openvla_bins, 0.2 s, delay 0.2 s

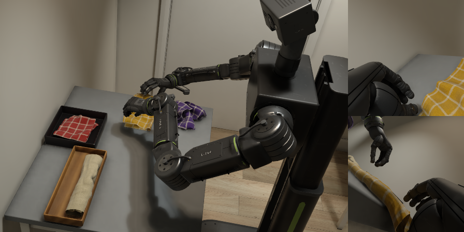R -107 -80 1842, -68 73 -7, -37 -42 -83, 63, tips 12 2 104, 18 77 105, 3 77 105, -11 76 102, -23 78 91. L -152 -13 1642, -28 50 82, 82 57 -7, 9, tips 13 -29 105, 17 -50 106, 3 -50 106, -10 -50 102, -23 -52 92. Base. Camera 1111, 11 -77 -63

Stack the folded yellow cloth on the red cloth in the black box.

128 126 127 128 128 128 157 128 130 128 128 126 128 128 125 128 128 125 128 128 124 128 128 128 128 128 128 128 29 128 128 128 128 128 128 128 128 128 128 128 128 128 128 128 128 128 128
